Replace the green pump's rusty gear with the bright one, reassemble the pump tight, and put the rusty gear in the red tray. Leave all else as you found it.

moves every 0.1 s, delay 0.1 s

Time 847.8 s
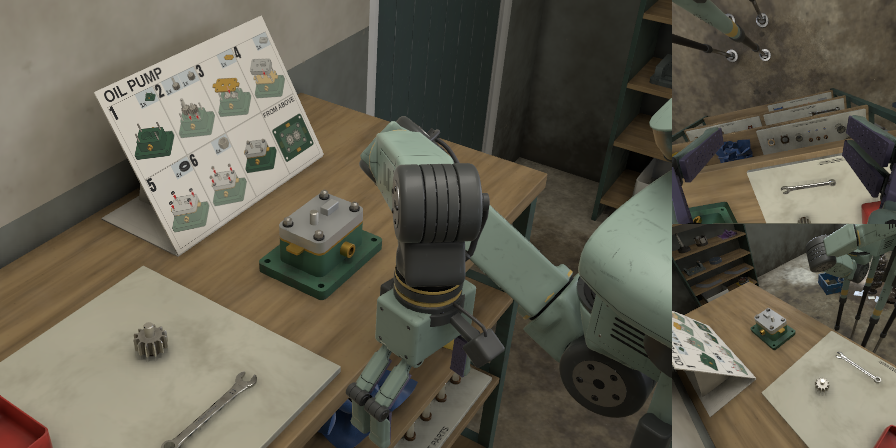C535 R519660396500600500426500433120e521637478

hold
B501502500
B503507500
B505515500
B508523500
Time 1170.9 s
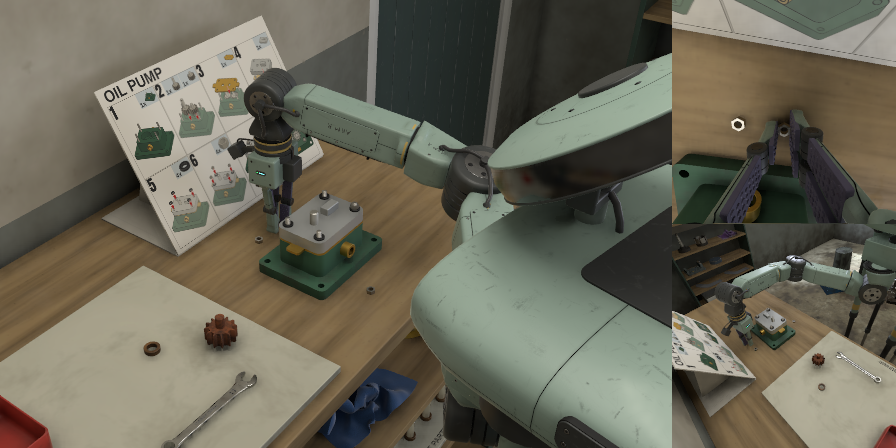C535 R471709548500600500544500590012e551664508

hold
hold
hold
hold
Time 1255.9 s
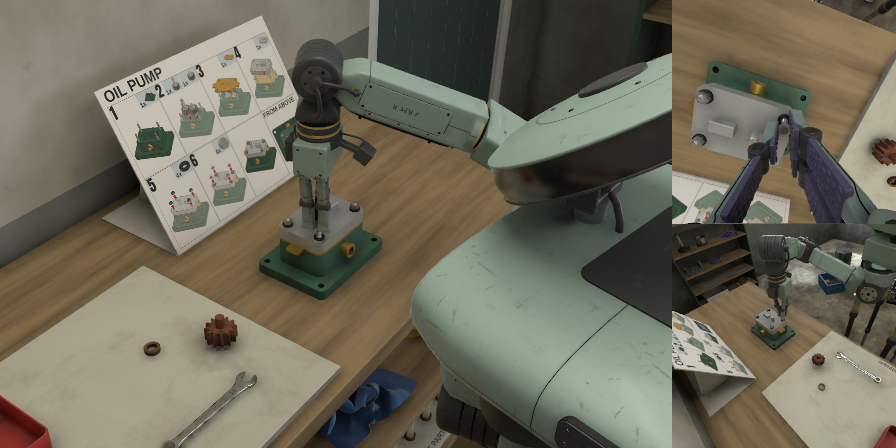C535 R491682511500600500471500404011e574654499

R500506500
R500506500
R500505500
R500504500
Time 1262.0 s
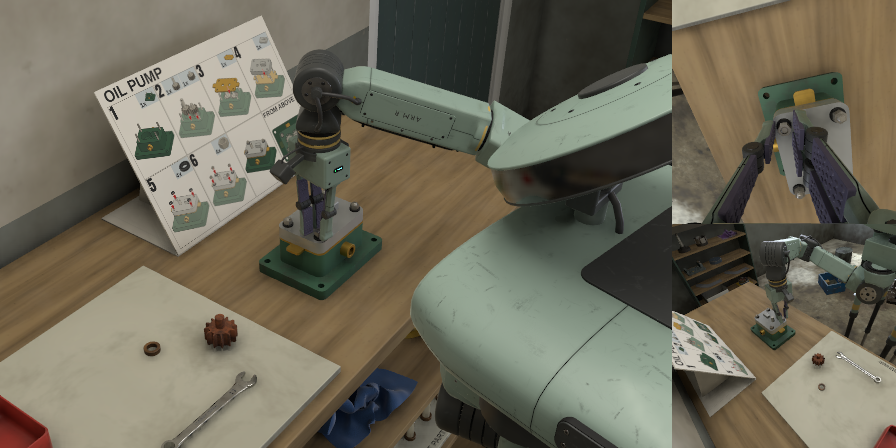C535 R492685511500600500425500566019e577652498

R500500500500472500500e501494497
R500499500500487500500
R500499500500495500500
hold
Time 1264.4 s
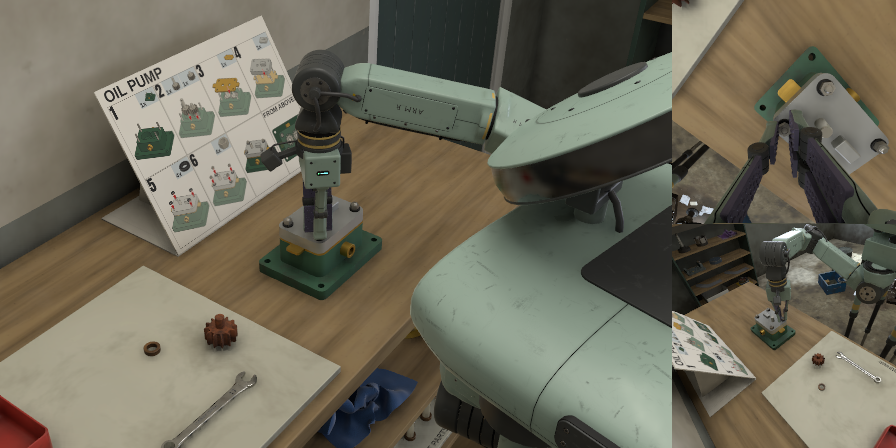C535 R491685511500600500494500600011e578643493

R500500501500558500500e499500500
R500500501500557500500e499501501
R500500501500557500500e499502502
R500500501500557500500e500503502
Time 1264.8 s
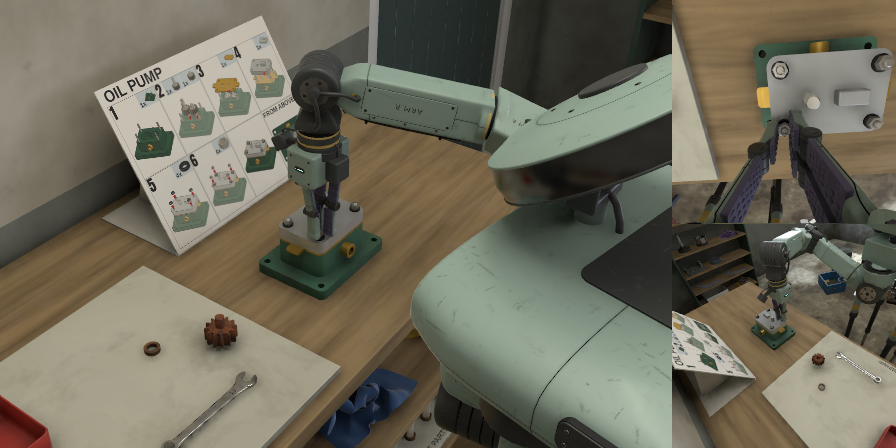C535 R491685511500600500570500571011e578643493

R500500501500558500500e498503502
R500500501500558500500e500499499
R500500501500557500500e500500500
R500500501500557500500e500498499
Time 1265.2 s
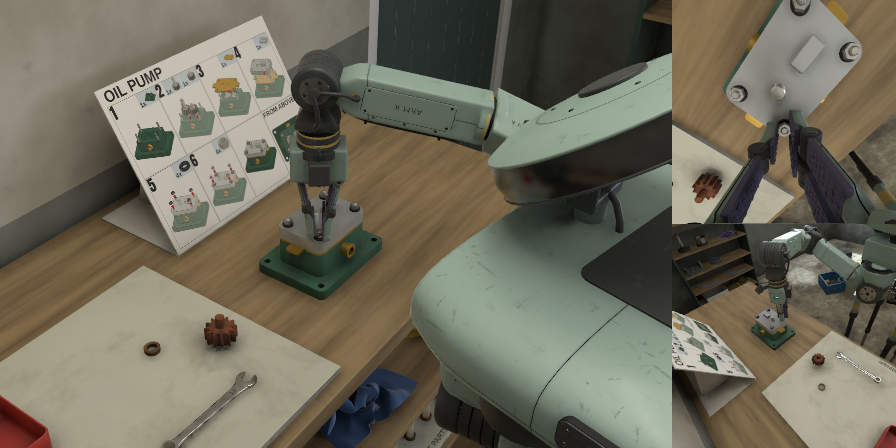C535 R491685511500600500600500495011e578644494

R500500501500557500500e500500500
R500500501500557500500
R500500501500555500500e500496498
R500500500500545500500e500499499
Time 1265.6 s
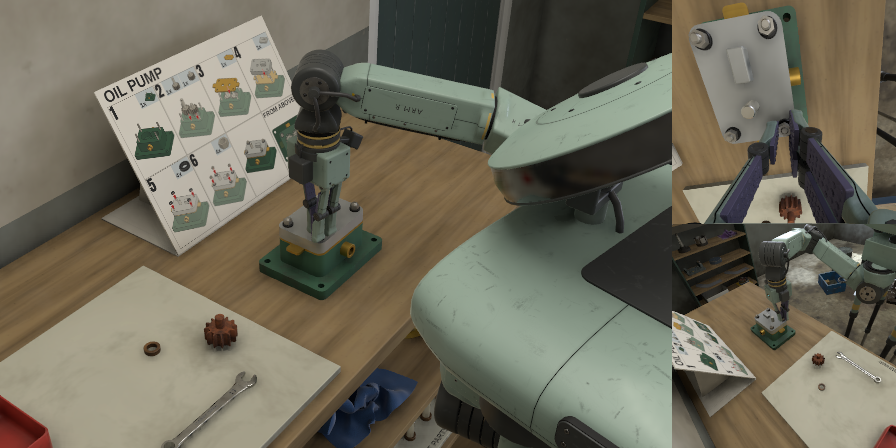C535 R491685511500600500564500423011e578642493

R500500500500531500510
R500500500500517500508
R500500500500506500500
hold
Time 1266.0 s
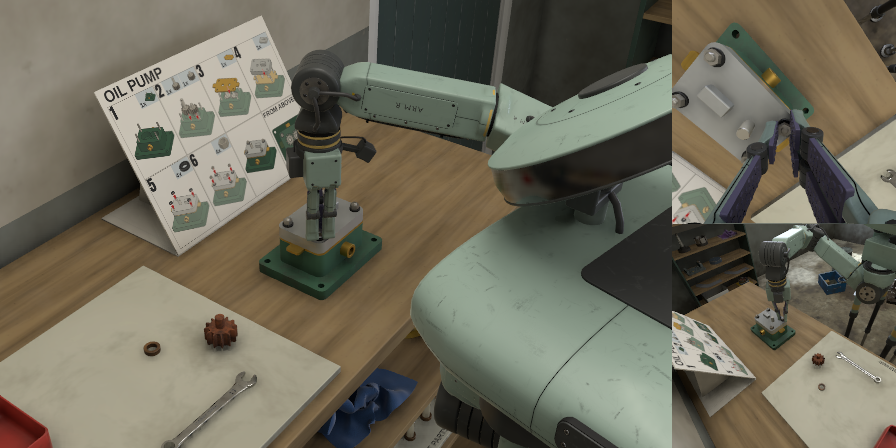C535 R491685511500600500520500402015e578640492

R500500500500496500500
R500500500500476500500
R500500500500455500500
R500500500500445500500e496526515
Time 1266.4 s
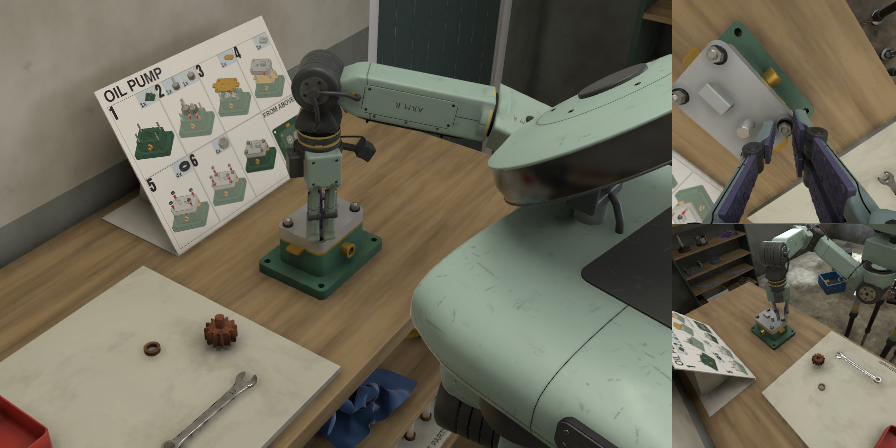C535 R491685511500600500532500405019e578642492

R500500500500444500500
R500501500500442500500
R499501500500442500500e497506504
R500500500500443500500e499496499
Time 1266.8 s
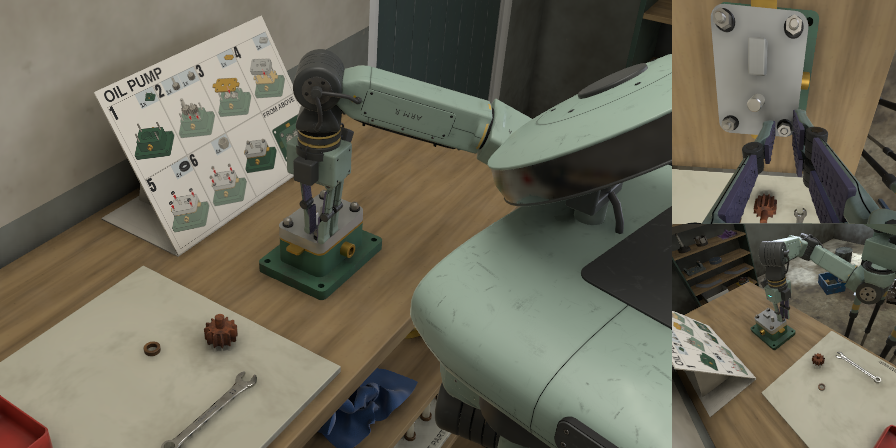C535 R491685511500600500591500459019e577652498

R500499499501443500500e500497499
R500500499500443500500e500500500
R500501500500443500500e499502501
R500500500500442500500e501498499
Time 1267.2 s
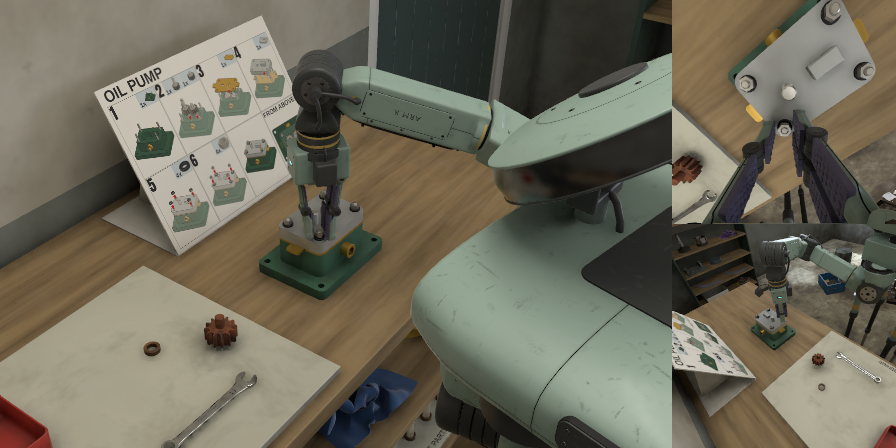C535 R491685511500600500592500539019e576652498

R500500500500444500500e500502501
R501500500500443500500e501500500
R500500500500443500500e501501500
R500500500500444500500e501498499
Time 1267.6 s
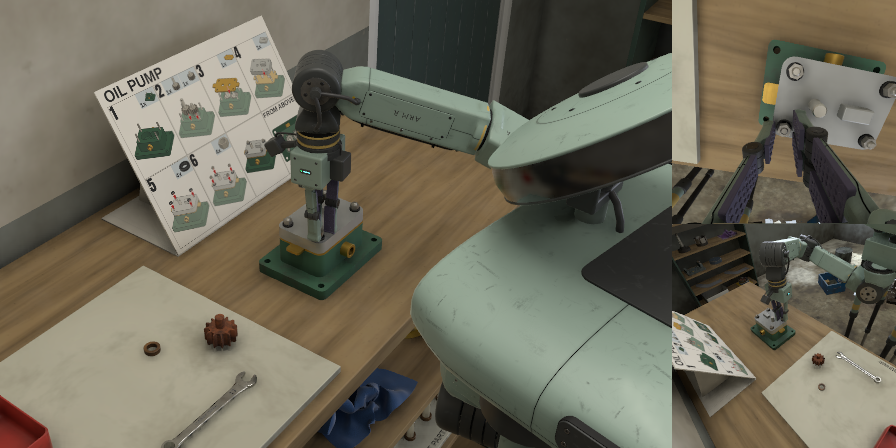C535 R491686511500600500531500595019e576652498

R500500500500444500500e501497498
R501500500500443500500e501499499
R501500500500442500500e500501500
R500500500500442500500e500502501
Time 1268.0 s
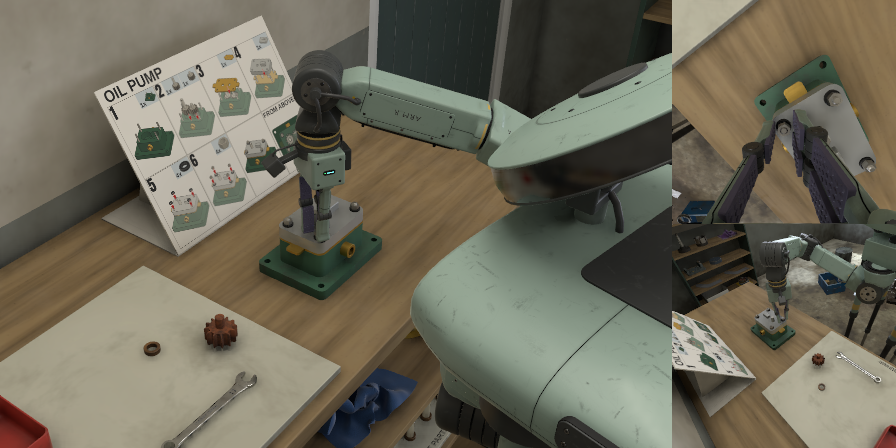C535 R492686511500600500452500588019e577651498

R500500500500442500500e500498499
R500500500500443500500e498503502
R500500501500443500500e500500500
R500500501500442500500e500500500
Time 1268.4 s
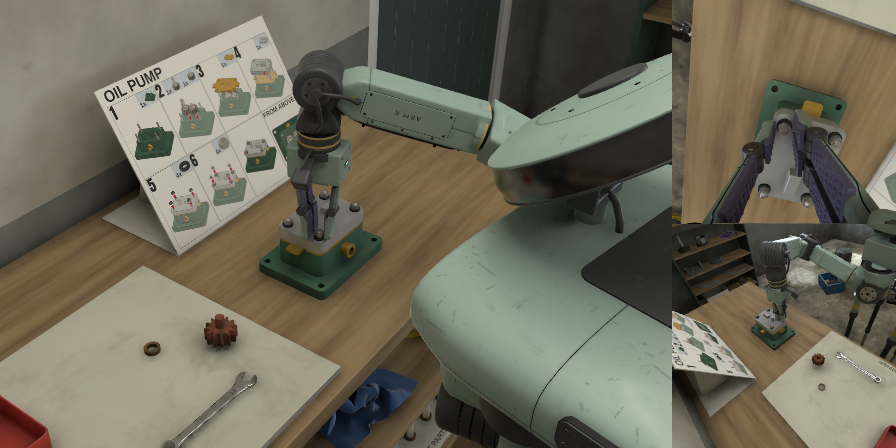C535 R492685511500600500403500523019e577652498

R500500500500445500500e500498499
R500500500500453500500
R500500500500465500500e499501501
R500500500500479500500
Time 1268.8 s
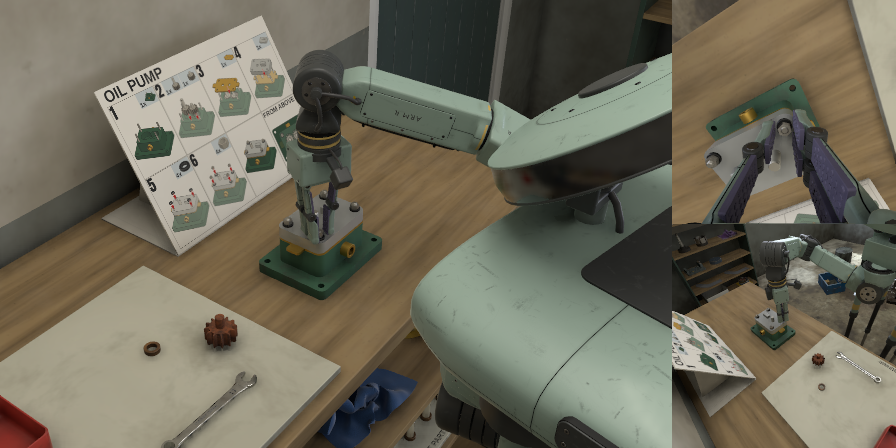C535 R492685511500600500415500447019e577652498

hold
hold
hold
R500500500500500500481
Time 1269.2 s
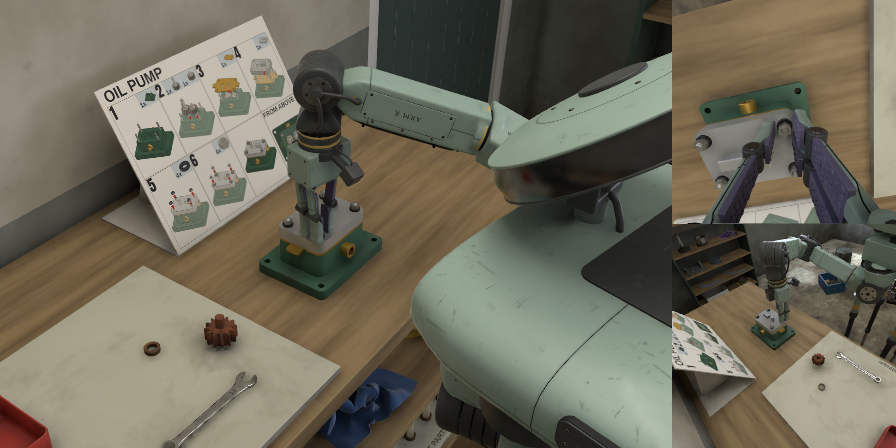C535 R492685511500600500426500433019e577652498

hold
hold
hold
hold
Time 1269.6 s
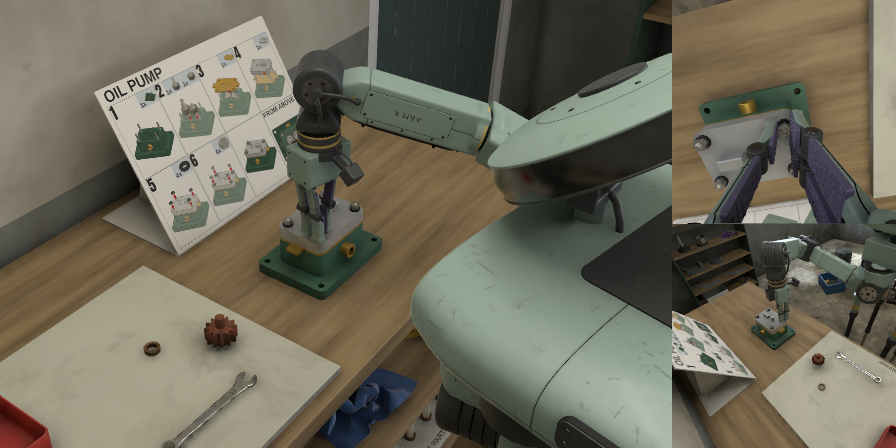C535 R491686511500600500426500432012e577652498

hold
hold
hold
R500500500500513500500e501492496
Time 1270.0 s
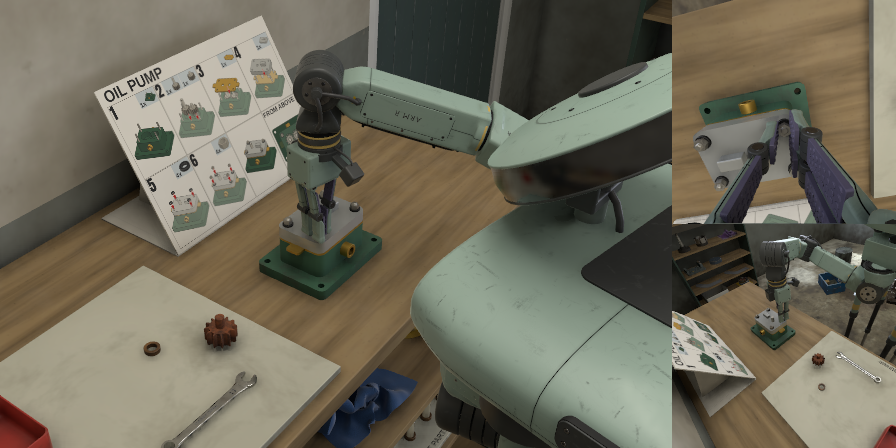C535 R492686511500600500426500432011e577652498

R500500500500535500500
R500500500500550500500
R500500500500555500500
R500500500500556500500e500488494
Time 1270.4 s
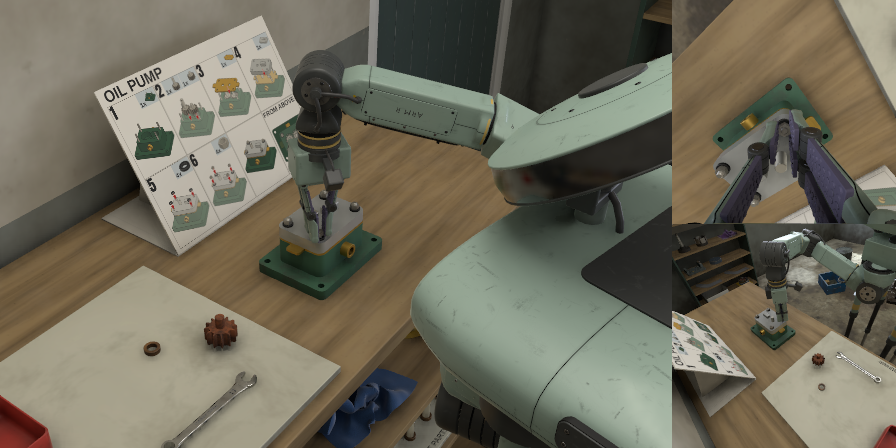C535 R492686511500600500402500480011e578647495

R500500500500556500500e500496498
R500500500500557500500e500497499
R500500500500558500500e499501501
R500500500500557500500e499499500
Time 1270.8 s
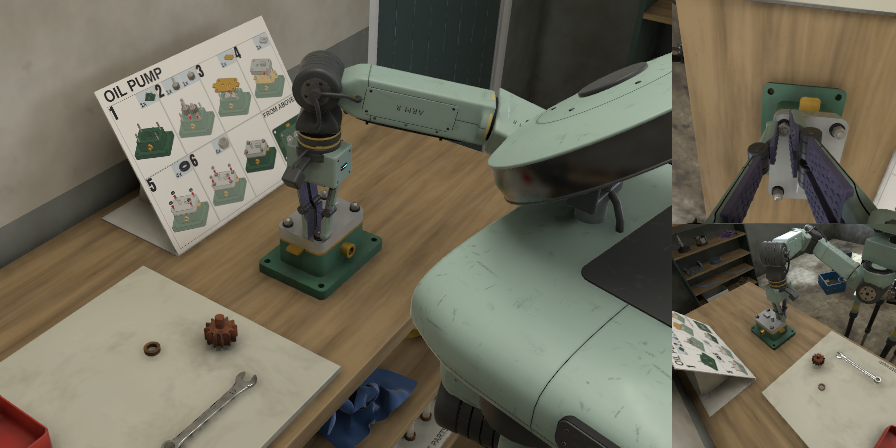C535 R491686511500600500419500559011e578644493

R500500500500557500500e499500500
R500500500500557500500e499500500
R500500501500557500500e499499500
R500500501500558500500e499501501
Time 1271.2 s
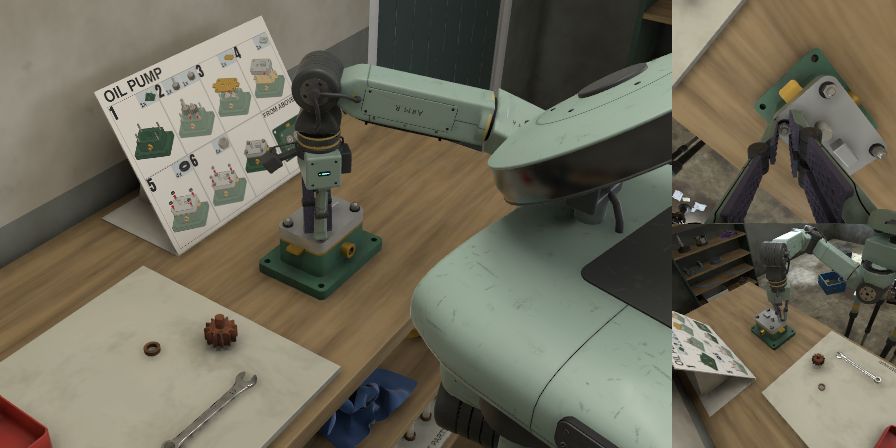C535 R491686511500600500490500599011e578644494

R500500501500556500500e499498499
R500500501500557500500e499500500
R500500501500557500500e499501501
R500500501500557500500e500499500
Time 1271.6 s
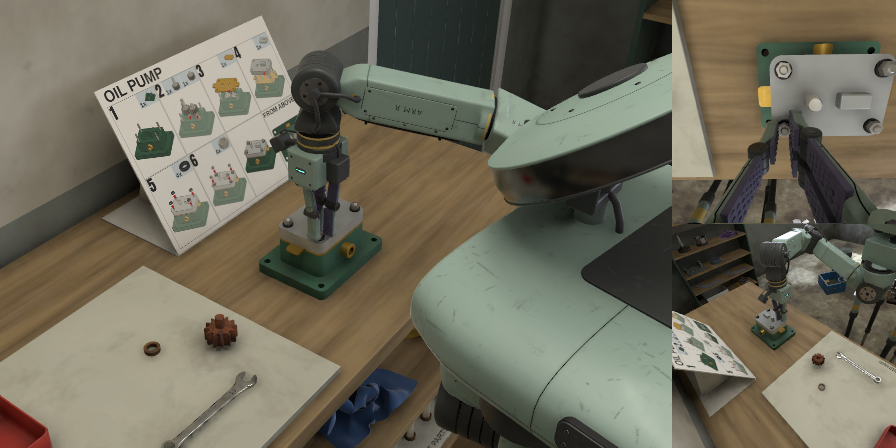C535 R491686511500600500567500575011e578643493

R500500501500557500500e499500501
R500500501500557500500e500498499
R500500501500557500500e499501500
R500500501500557500500e499501500
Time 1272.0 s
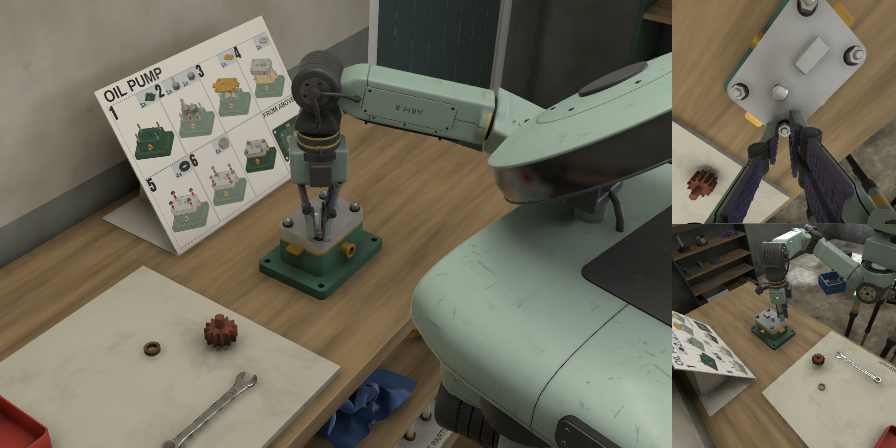C535 R491686511500600500600500501011e578643494

R500500501500558500500e499499500
R500500501500557499500e499500501
R500500501500556499500e500496498
R500500501500553500500
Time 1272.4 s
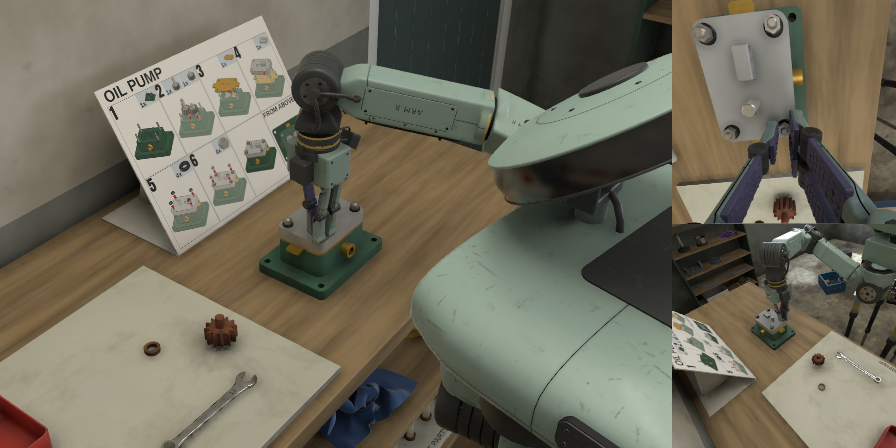C535 R491686511500600500568500426011e578644494

R500500501500543500500
R500500501500528500510
R500500500500513500508
hold
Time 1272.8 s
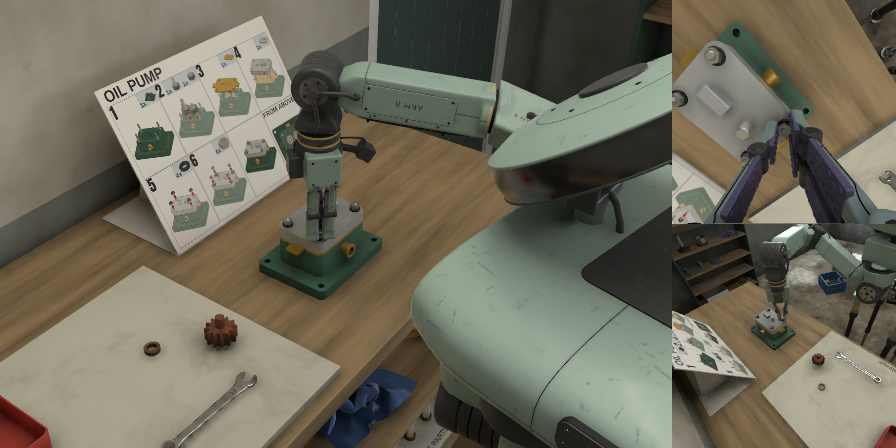C535 R491686511500600500520500402014e578638490

R500500500
R500500500500487500500e499508506
R500500500500465500500
R500501500500449500500
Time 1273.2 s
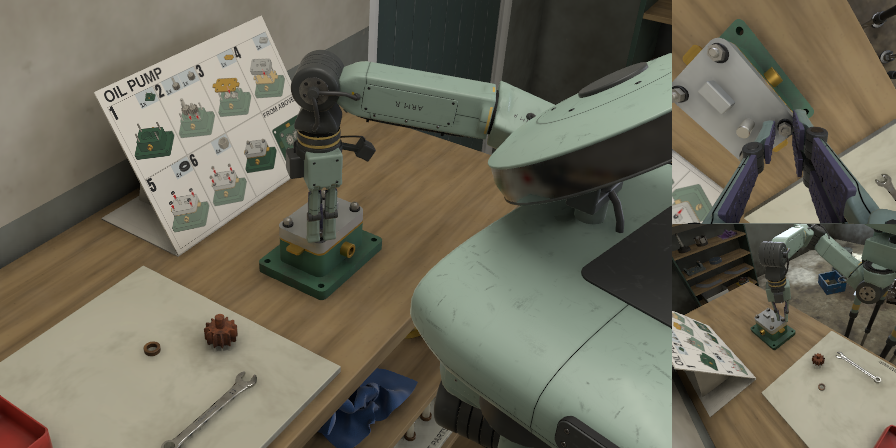C535 R491686511500600500532500405019e578639491

R500501500500443500500
R499500500500444500500e495525514
R500500500500444500500
R500500499500443500500e497509505
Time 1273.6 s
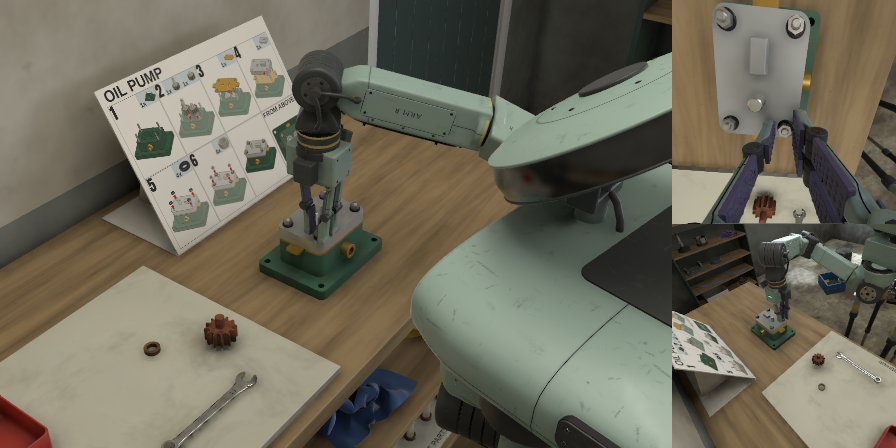C535 R491686511500600499592500460019e577649497

R500500499501444500500e500503501
R500500499501443500500e500499499
R500500500500443500500e500498499
R500500500500443500500e501498499
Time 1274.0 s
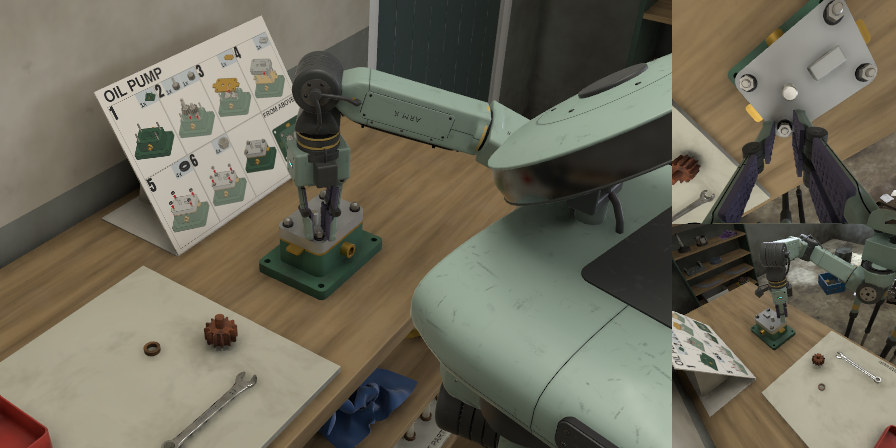C535 R491686511500600500591500541019e576652498

R500500500500443500500e500501501
R500500500500443500500e499502501
R500500500500443500500e500498499
R500500500500444500500e500502501
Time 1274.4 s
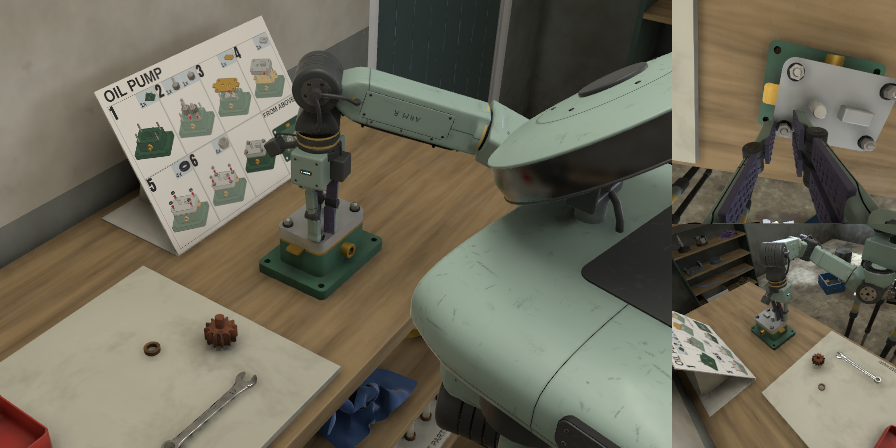C535 R491686511500600500530500595019e576652498

R501500500500444500500e500500500
R500501500500443500500e500501500
R500500500500443500500e501498499
R500500500500443500500e499502501
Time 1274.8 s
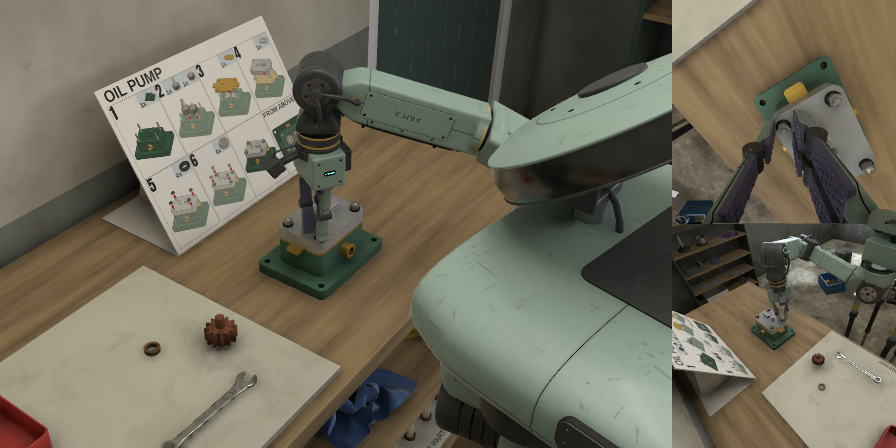C535 R491686511500600500451500587019e577652498

R501500500500442500500e500500500
R500500500500444500500e500498499
R500499501500443500500e500497499
R500500501500443500500e499502501
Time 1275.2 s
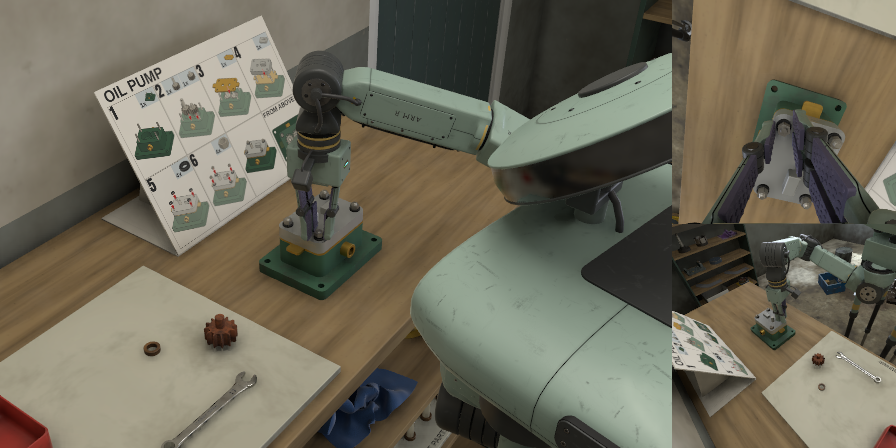C535 R491686511500600500403500522019e577652498

R500500500500442500500e499504502
R500500500500447500500e500498499
R500500500500456500500e501495498
R500500500500470500500
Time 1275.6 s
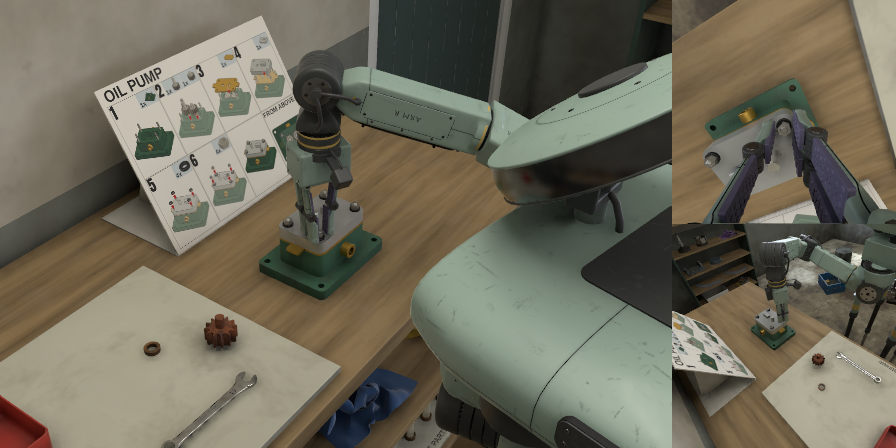C535 R491686511500600500416500446019e577652498

R500500500500486500500
hold
hold
R500500500500500500481
hold
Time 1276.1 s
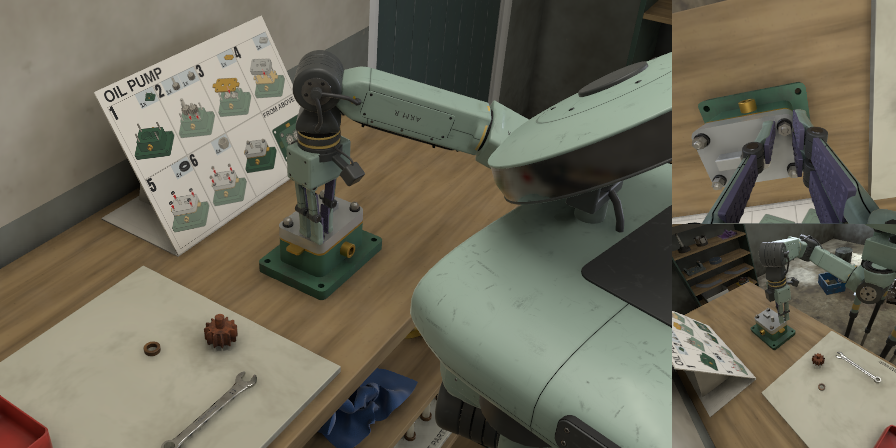C535 R491686511500600500428500431019e577652498

hold
hold
hold
hold
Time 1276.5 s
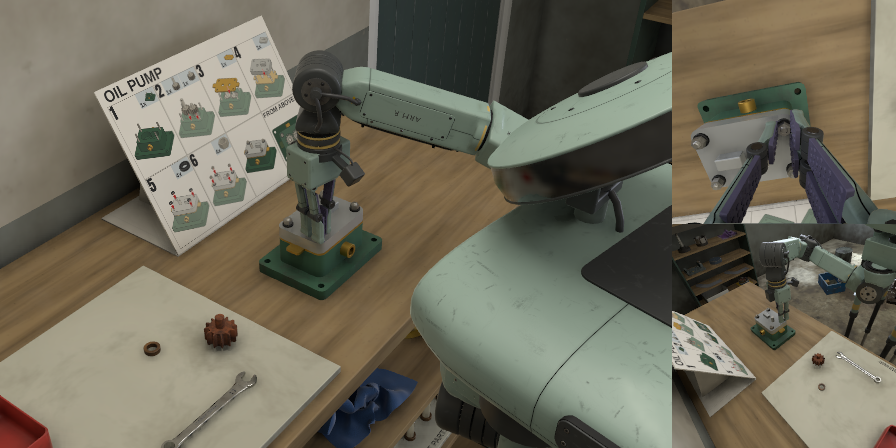C535 R491686511500600500428500430013e576652498

hold
hold
R500500500500504500500
R500500500500523500500
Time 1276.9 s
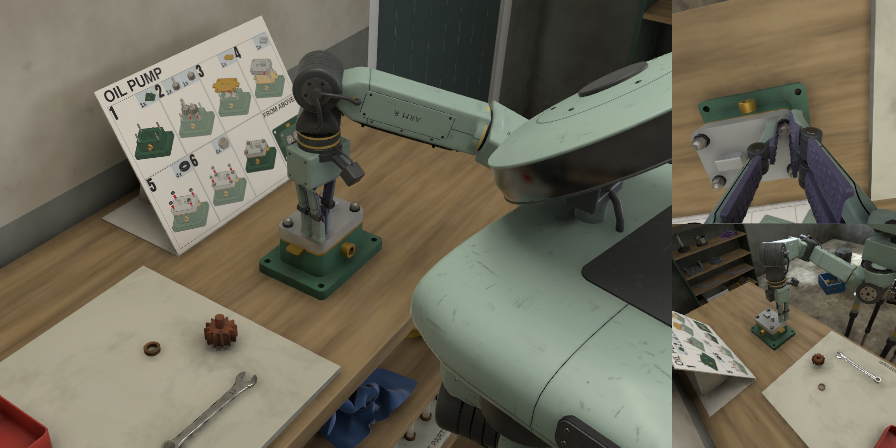C535 R491686511500600500428500430011e576652498

R500500500500544500500
R500500500500555500500e504475486
R500500500500556500500e503477487
R500500500501558500500e501488493
